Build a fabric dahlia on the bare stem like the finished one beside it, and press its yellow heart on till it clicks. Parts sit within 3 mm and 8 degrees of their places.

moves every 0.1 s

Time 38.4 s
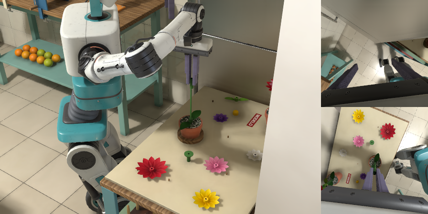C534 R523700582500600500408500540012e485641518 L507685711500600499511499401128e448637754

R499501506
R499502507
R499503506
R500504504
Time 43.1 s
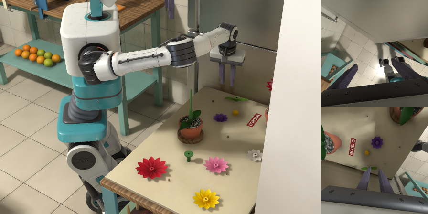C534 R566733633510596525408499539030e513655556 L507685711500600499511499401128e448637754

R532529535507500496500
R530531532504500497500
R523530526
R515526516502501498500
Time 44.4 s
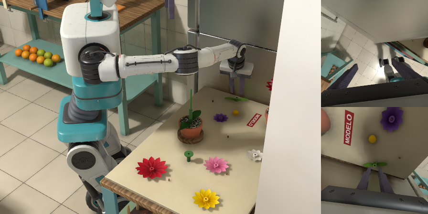C534 R578753646513594531408500540025e517673573 L507685711500600499511499401128e448637754

R500517500
R500514500
R501509500
R500504500
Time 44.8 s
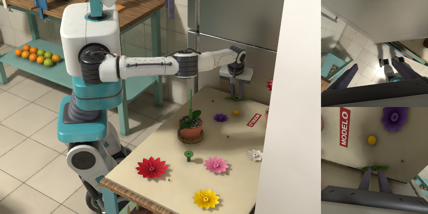C534 R578758646514594531408500540025e517677574 L507685711500600499511499401128e448637754

hold
R500500500
hold
R500500500500500500487
hold
R500500500
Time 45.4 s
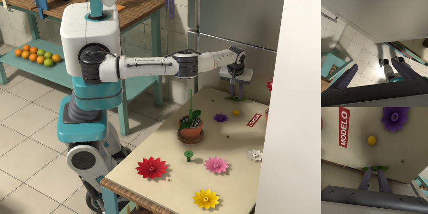C534 R578759646514594531408500540025e517677574 L507685711500600499511499401128e448637754

hold
R500499500
R500492500
R499483499500499500500
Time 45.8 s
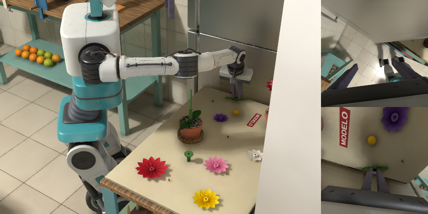C534 R578757646514594531408500540015e517676574 L507685711500600499511499401128e448637754

R496470495500495500500
R491459490500492500500
R486455483500491500500
R482458479500492501500e495473470
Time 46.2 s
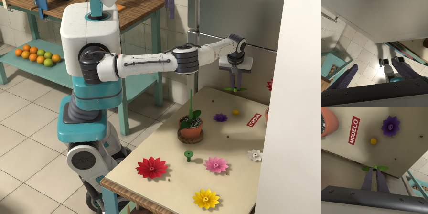C534 R575742642512594533405501531015e517667565 L507685711500600499511499401128e448637754

R482465479500489501500
R483472481500484501500
R483474482500482501500
R482472479500482501500
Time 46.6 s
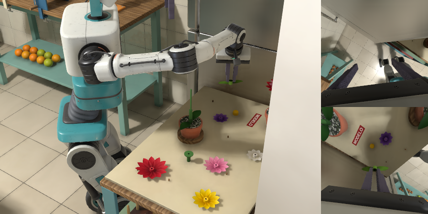C534 R567728633504594535401501510015e514660554 L507685711500600499511499401128e448637755

R478469475499482501500
R476467473499482501500
R475466471500482501500
R475467470500483501500
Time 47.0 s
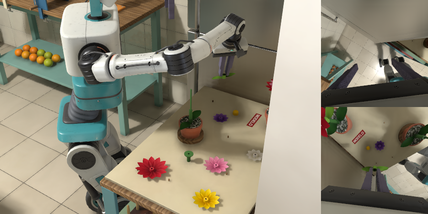C534 R557713622495594534401501483015e510655544 L507685711500600499511499401128e448637755

R476470470500483501500
R477474472500482501500
R478479474499481501500e491492487
R479482475499482500500e491492488
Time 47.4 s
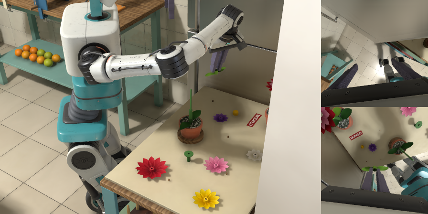C534 R547702610486594532410500457015e505652535 L507685711500600499511499401128e448637755

R477484472499485500500
R474485468500487501500
R471490463500487501500
R469498461500488501500
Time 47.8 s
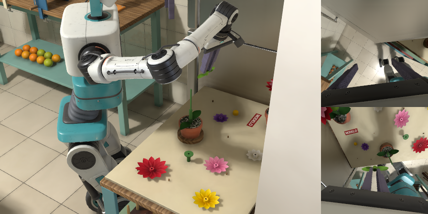C534 R535696596480594527421501439015e498652525 L507685711500600499511499401128e448637755

R473507466500490501500
R480513474499493501500
R488512484499496501500
R493508492
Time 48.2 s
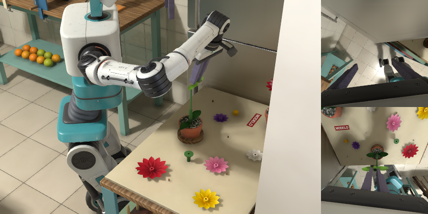C534 R526700584476594525428500430015e491656516 L507685711500600499511499401128e448637755

R496504496
R499502498
R500501499
hold
